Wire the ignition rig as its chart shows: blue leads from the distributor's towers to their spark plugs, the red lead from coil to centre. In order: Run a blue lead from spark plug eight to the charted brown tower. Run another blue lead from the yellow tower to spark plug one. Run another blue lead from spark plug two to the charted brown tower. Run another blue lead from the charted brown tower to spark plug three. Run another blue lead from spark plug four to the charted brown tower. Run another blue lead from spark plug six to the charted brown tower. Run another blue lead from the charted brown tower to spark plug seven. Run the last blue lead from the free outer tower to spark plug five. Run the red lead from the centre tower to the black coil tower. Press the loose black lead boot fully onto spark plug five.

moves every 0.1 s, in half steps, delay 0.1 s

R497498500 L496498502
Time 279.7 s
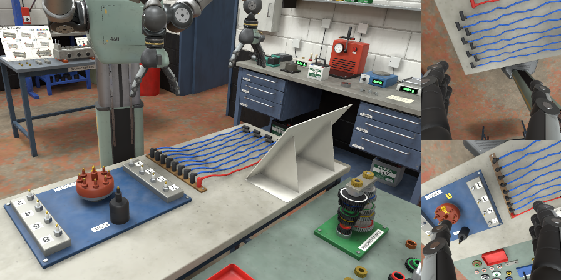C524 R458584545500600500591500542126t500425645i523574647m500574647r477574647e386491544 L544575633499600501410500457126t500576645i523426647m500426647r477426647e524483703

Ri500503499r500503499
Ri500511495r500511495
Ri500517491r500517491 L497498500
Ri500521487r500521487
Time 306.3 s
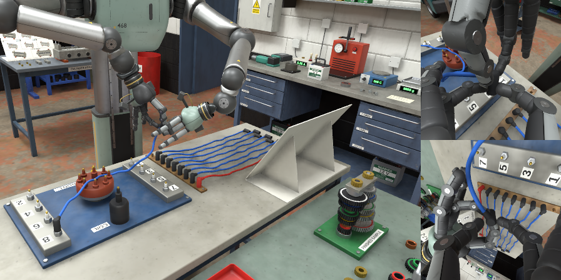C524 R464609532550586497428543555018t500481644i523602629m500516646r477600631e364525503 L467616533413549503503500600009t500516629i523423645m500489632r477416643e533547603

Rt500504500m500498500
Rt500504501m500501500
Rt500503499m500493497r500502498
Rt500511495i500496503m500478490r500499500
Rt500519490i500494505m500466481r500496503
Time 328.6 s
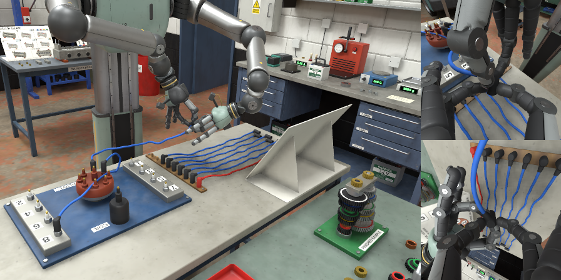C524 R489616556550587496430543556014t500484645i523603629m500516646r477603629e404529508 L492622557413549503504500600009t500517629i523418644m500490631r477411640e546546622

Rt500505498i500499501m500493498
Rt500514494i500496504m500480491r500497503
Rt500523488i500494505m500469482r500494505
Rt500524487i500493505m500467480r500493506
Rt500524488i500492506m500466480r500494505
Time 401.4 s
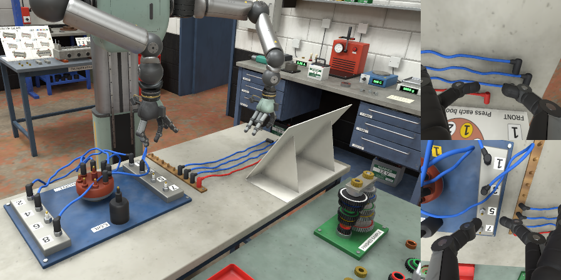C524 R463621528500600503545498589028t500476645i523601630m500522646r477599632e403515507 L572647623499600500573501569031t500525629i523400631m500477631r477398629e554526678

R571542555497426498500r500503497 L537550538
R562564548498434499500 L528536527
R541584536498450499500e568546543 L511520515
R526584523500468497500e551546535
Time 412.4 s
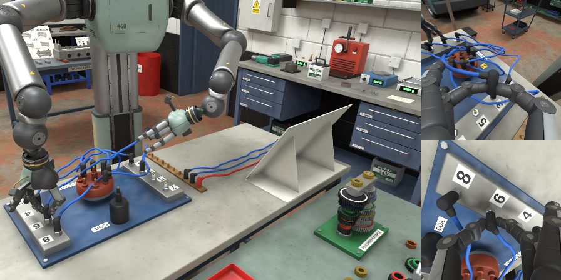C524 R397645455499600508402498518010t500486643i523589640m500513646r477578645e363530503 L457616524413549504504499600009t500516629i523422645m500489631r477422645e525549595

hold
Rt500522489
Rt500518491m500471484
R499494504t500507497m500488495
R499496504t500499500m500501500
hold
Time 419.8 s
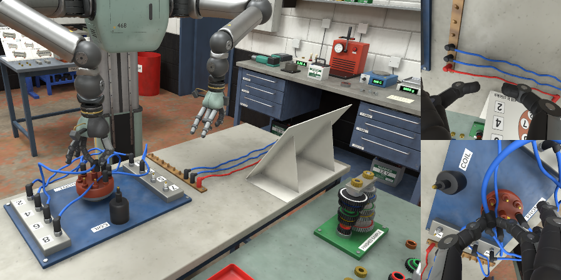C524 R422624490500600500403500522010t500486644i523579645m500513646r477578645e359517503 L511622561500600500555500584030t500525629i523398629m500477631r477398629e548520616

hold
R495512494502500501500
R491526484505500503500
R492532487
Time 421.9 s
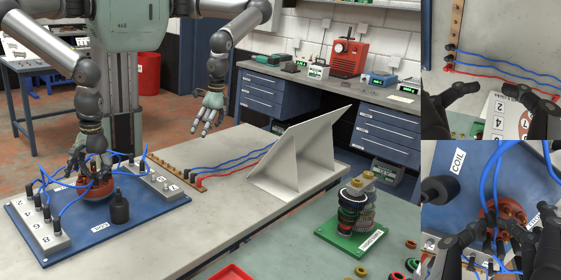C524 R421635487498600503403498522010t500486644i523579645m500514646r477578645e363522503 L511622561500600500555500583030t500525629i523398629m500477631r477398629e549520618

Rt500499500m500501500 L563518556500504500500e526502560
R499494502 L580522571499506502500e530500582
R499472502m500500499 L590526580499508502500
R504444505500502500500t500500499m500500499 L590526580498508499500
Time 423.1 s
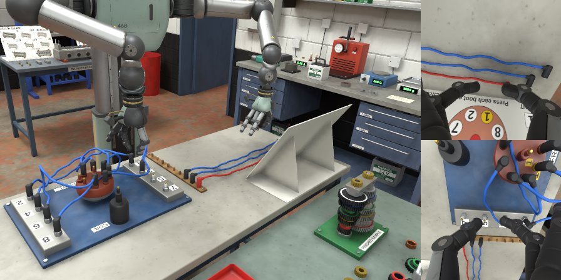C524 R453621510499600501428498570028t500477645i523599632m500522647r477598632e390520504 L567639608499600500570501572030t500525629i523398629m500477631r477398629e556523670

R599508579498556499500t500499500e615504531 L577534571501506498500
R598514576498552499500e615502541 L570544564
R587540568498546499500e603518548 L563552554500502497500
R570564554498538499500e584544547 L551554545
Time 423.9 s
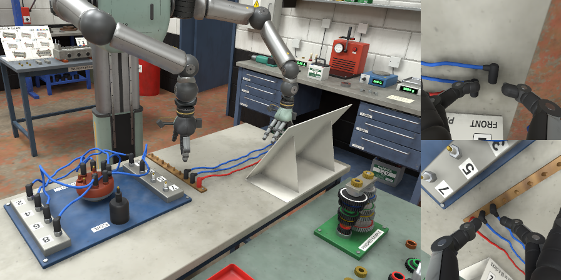C524 R486640534500600500480500598029t500476645i523603629m500522647r477602630e423533519 L592657630500600500573500569030t500525629i523398629m500477631r477398629e556531670

R506528509
hold
R497498500
hold
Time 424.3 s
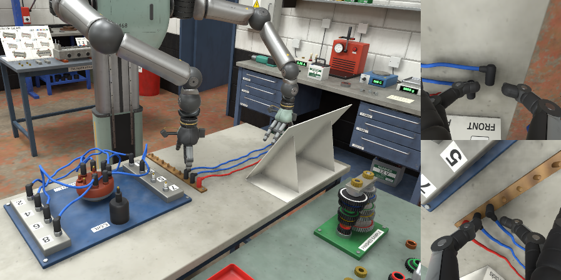C524 R488647536500600500480500598029t500476645i523603629m500522647r477603629e426538522 L593658630500600500573500569030t500525629i523398629m500477631r477398629e556532670

hold
hold
R496498499 L496496499
R494498498 L494496498
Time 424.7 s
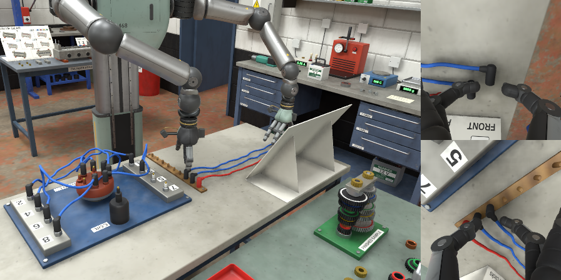C524 R488647536500600500480500598029t500476645i523603629m500522647r477603629e426538522 L593658630500600500573500569030t500525629i523398629m500477631r477398629e556532670

hold
hold
hold
R496514499500502500500t500502500m500496499 L498508499500504500500t500497500m500503500
R496528499t500504500m500494499 L497518498500510500500t500495500m500505500
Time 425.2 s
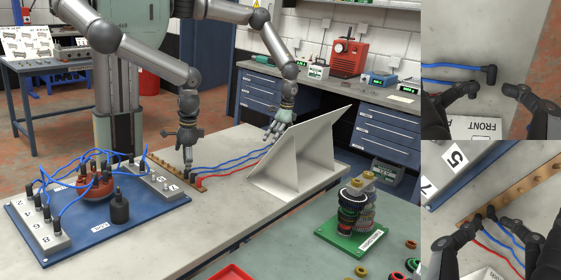C524 R488647535500600500480500598029t500476645i523603629m500522647r477603629e425538522 L592658630500600500573500569030t500525629i523398629m500477631r477398629e556531670

R496530499502502501500m500494500 L496524499500510500500m500505500
R497524500t500504500 L497522500500508500500t500496500m500505500
R497516500501502498500t500504500m500496500 L499514502500506500500t500497500m500505500
R496506502t500504500m500495500 L497504500m500505500
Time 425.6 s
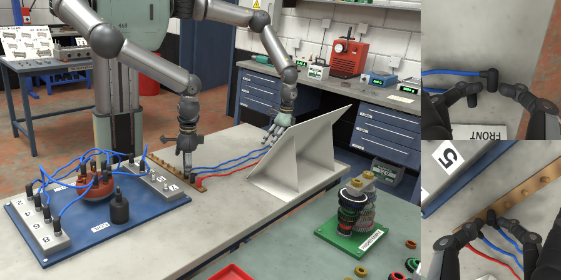C524 R488654535499600501481499598019t500480645i523603629m500516647r477603629e426543523 L592663630500600500577500563020t500520630i523398629m500482631r477398629e556535666

Rt500504500m500495500 Lt500497499m500505500
Rt500504500m500501500 Lt500496499m500505500
Rt500504499m500492497r500499501 Lm500505500
R498500499t500513494i500497503m500478489r500495504 Lt500496500m500505500
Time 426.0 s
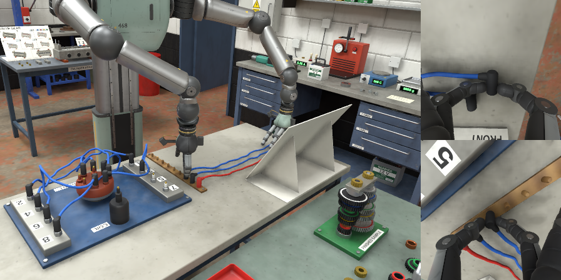C524 R488654535500600501482499598014t500483645i523603629m500515647r477603629e426543523 L592664630500600500578500563012t500517629i523398629m500488631r477398629e556535666

Rt500521490i500494505m500465480r500494505 Lt500499499i500500501m500504498
Rt500523488i500492506m500465478r500494505 Lt500495497i500502502m500509494r500504504
R497496500i500494505m500465479r500494505 L497496500t500492494i500506505m500515490r500506505
R496478499i500494505r500494505 L496476499t500491494i500506505m500515490r500506505
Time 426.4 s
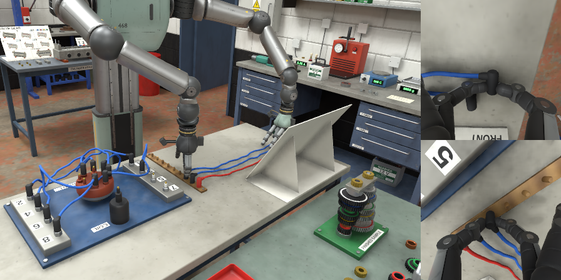C524 R488655535500600501482499598010t500484644i523597634m500512646r477598633e426543523 L592664630500600500578500563010t500517629i523398629m500489631r477398630e556535666

R494456498i500493505r500493505 L494448498t500489494i500506505m500517489r500506505e500484524
R485434494500496500500i500494504r500493504 L476424486i500506505r500506505
R474416492500490500500 L452408471i500507505r500507505
R463406484500482500500i500496502r500494504 L439400458502498504500i500507504
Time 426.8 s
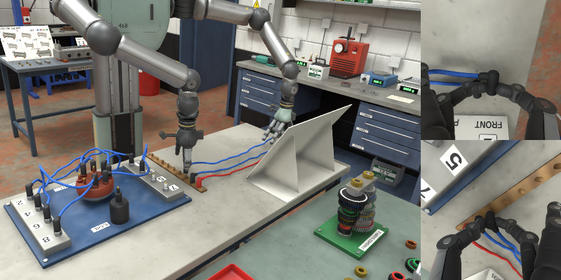C524 R486644534500600500480500598010t500485644i523589640m500512646r477589640e422534518 L589652627500600500578500563010t500516629i523406636m500489631r477406636e555528675

R452410478500474500500i500496502r500493504 L434402454504494508500i500507504
R439422469500466500500i500495503r500493504 L429412448507490515500i500507504r500505503
R423438463500458500500i500495503r500497501e435442464 L421422442511484522500i500507504r500506503e513472450
R412460458502454501500r500498501 L413440437515480528500i500507504e514476424
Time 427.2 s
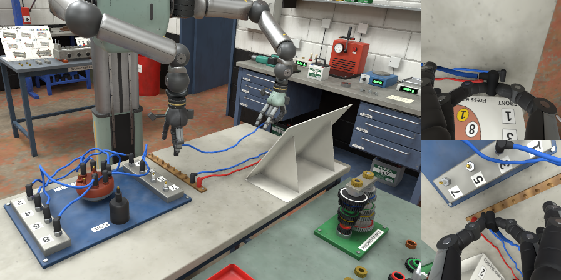C524 R475625529501600500459500591010t500485644i523585642m500512646r477582644e408521509 L574632617493600503574504567010t500516629i523414641m500489631r477412640e556522673

R404474452502452501500i500498501r500498501 L407454430515478530500i500507503r500504502
R400486452500450500500 L401474429516476533500r500505502
R397488452500448500500e411472481 L396488425516474536500e503500397
R396492454499448502500 L397496428518472537500r500504502e498500394
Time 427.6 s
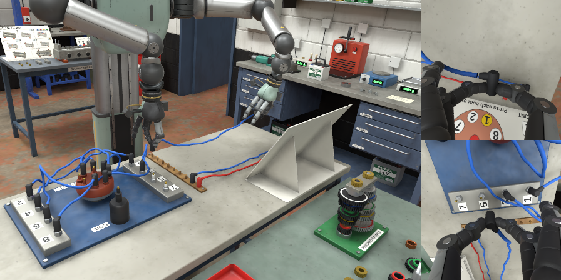C524 R454620519501600500428500569010t500485644i523582644m500512646r477580645e387514503 L554624602469595511559510580009t500516629i523422645m500489631r477419643e557521655

R398492451500450500500 L402496427518472537500e491516401
R395494451502452501500i500499500r500499500 L399498427517472539500e490530410
R398492451500454500500 L398498426517472539500e484530415
R401492453500460500500 L403498430516472536500e482536429
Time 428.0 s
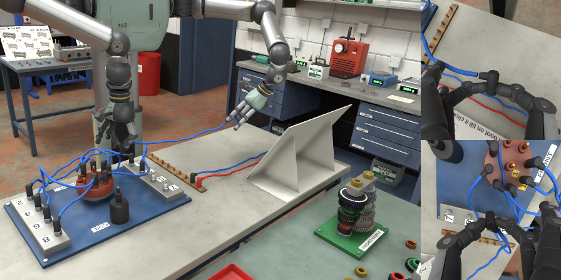C524 R432619508500600501408500539010t500485644i523581644m500512646r477579645e365510503 L532623585442581514538511592009t500516629i523422645m500489631r477421645e555525636

R401494453500464500500i500497501r500499500e408504516 L400498430516472536500e477546438
R408500458500472500500e413520520 L398498429513474534500e479554446
R419506463499482502500 L398498429513476531500
R447520478499490502500 L405500434512480525500
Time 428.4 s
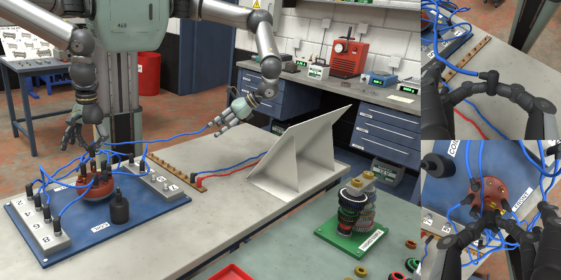C524 R414619499500600501401500517010t500485644i523579645m500512646r477578645e349512506 L512623571424564511519507598009t500516629i523422645m500489631r477422645e552533627

R481532492 L411498438510482521500
R497524500 L432498450506486516500
R502508504 L452500467502492511500
L474498484501496506500
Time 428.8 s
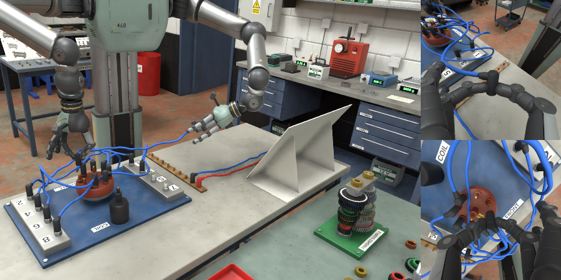C524 R406624496500600501401499513010t500485644i523578645m500512646r477577645e344515507 L491622556413549505505500600009t500516629i523422645m500489631r477422645e545545620

hold
hold
hold
hold
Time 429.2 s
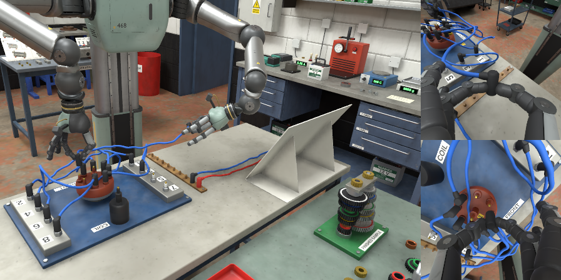C524 R406624496500600500401499513010t500485644i523578645m500512646r477577645e344515507 L489622555412548504504499600009t500516629i523422645m500489631r477422645e545546619

hold
R502498501
R505498503 L501500506
hold
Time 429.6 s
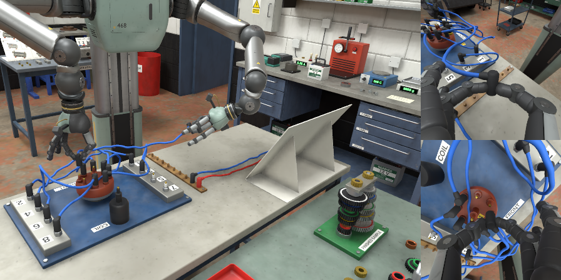C524 R407624496500600500401499513010t500485644i523578645m500512646r477577645e345515507 L489622555412548504504500600009t500516629i523422645m500489631r477422645e545546619

hold
L500498503
hold
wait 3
R496514495503500502500
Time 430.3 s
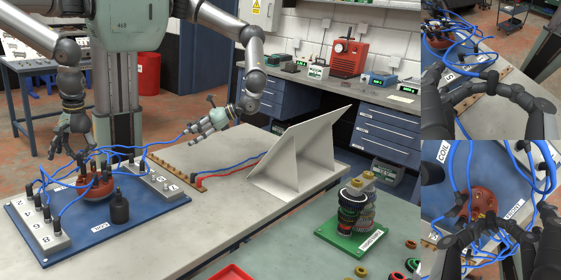C524 R407624496499600500401499513010t500485644i523578645m500512646r477577645e345515507 L490622555412548504504500600009t500516629i523422645m500489631r477422645e545546619

R496530488508500503500
R500534490506500502500e517530493
R500532497e511532495
R497530500
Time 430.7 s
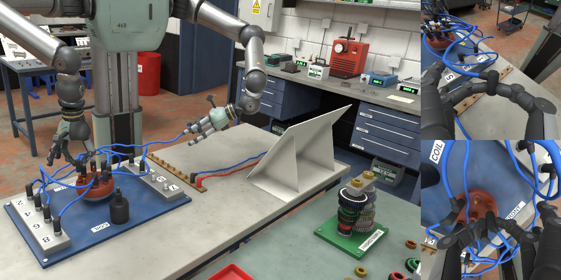C524 R407630494498600504401497513010t500485644i523578645m500512646r477577645e348518506 L490623555412548504504500600009t500516629i523422645m500489631r477422645e545546619

R499528502500500500500
R500530503
R499530504
R498526503
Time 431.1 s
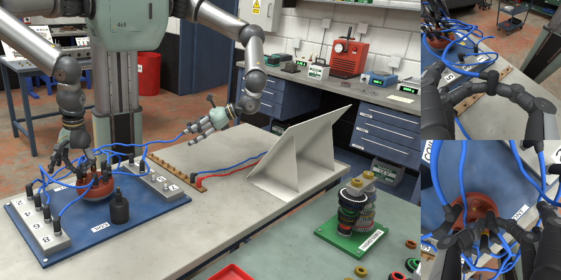C524 R407635493498600504401497513009t500486643i523578645m500513646r477577645e349522505 L489622556412548504504500600009t500516629i523422645m500489631r477422645e545545619

hold
hold
R496516502
R496502502
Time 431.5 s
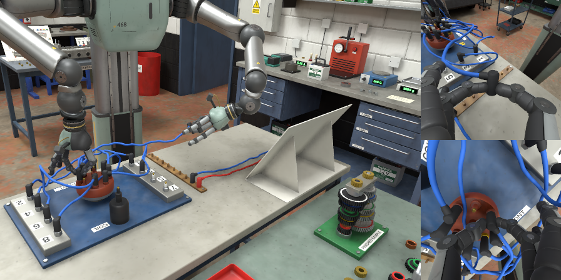C524 R407636493498600504401497513009t500486643i523578645m500513645r477577645e350523505 L490622556412548504504500600009t500516629i523422645m500489631r477422645e545545619

R496490502
R498490503
hold
hold
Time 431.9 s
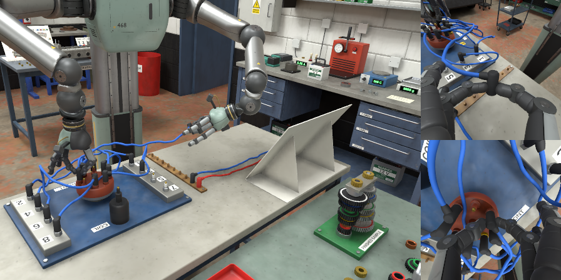C524 R407636493497600505401497513010t500485643i523578645m500513646r477577645e349522506 L490623555412548504504499600009t500516629i523422645m500489631r477422645e545545619

hold
R500492503
hold
Rt500517492m500473486
R500494503t500506498m500490496
R500498503t500499500m500499500
Rm500501500
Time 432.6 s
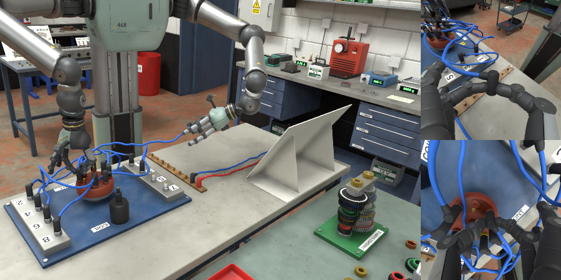C524 R407635494498600505401497513011t500484644i523578645m500513646r477577645e349522506 L490622555412548504504500600009t500516629i523422645m500489631r477422645e545545619

R499494502t500499500
R500472503m500500499
R503444507t500497500m500502499
R515416518500504500500t500493500i500508496m500508499r500508496
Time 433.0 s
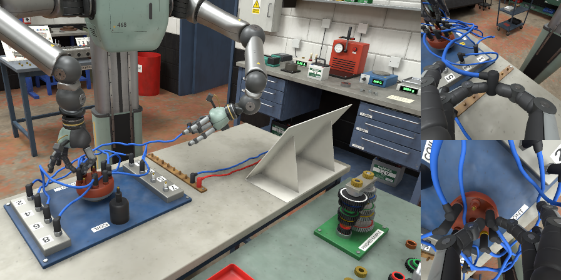C524 R407633493498600504401497513015t500483644i523578645m500515647r477577645e348521506 L490623555412548504504500600009t500516629i523422645m500489631r477422645e545545619

R530396531499508502500t500494500i500516491m500508500r500514493e506454499
R550398547500512503500i500517490r500518490e529452493
R570414561502514501500i500515490m500502501r500516490e556448490
R585446574501518496500t500499501i500510492r500511492e564460489
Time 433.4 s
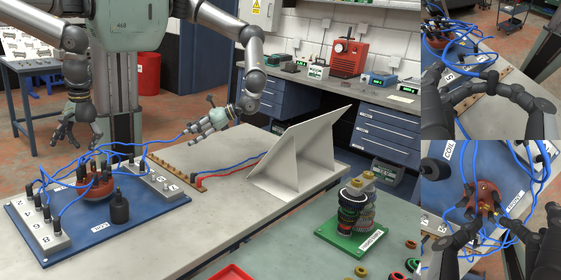C524 R415611501498600504402497520027t500477644i523593637m500522646r477593637e352509505 L489622555412548504504500600009t500516629i523422645m500489631r477422645e545546619

R591474583499520487500i500507494r500506495e556480490
R593484587500520478500r500504496
R591484586499520473500i500503498
R590486587502520470500r500502498
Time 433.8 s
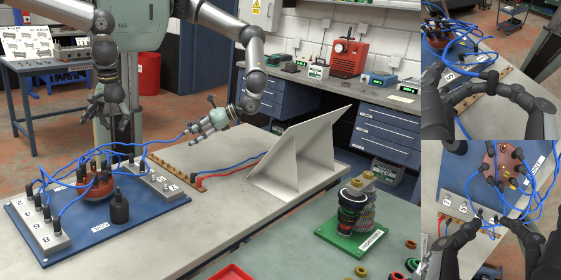C524 R436605518510599503406508534028t500476645i523601630m500522647r477600631e362508504 L490623555412548504504500600009t500516629i523422645m500489631r477422645e545546620

R592488589504520466500r500504496
R595488588502520465500r500504496
R596488586503518468500
R594494582503516471500
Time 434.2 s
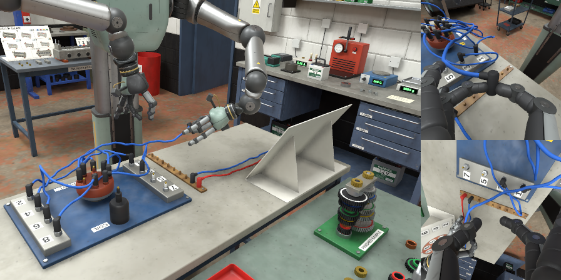C524 R457602537534594500417529548028t500476645i523603629m500522647r477599632e374512502 L490622555412548504504500600009t500516629i523422645m500489631r477422645e545546619

R589504575504512473500
R579520558503508482500
R568534543502506490500e572538512
R556536532502502494500e560532512
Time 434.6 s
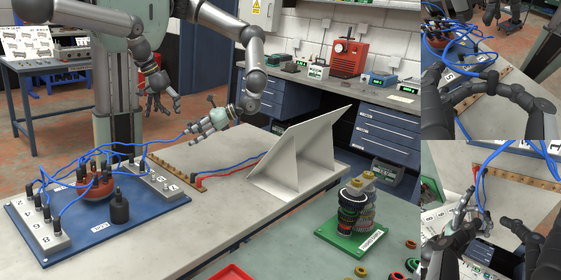C524 R477605551548588499427540555028t500476645i523603629m500522647r477599632e392520504 L490622555412548504504500600009t500516629i523422645m500489631r477422645e545546619

R540528520
R520516509
R503504502
hold
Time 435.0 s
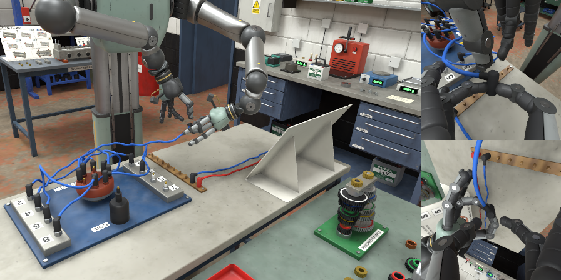C524 R485610554549587499428541556028t500476645i523603629m500522647r477599632e398524506 L490623555412548504504500600009t500516629i523422645m500489631r477422645e545546620

hold
hold
hold
hold
R497500500
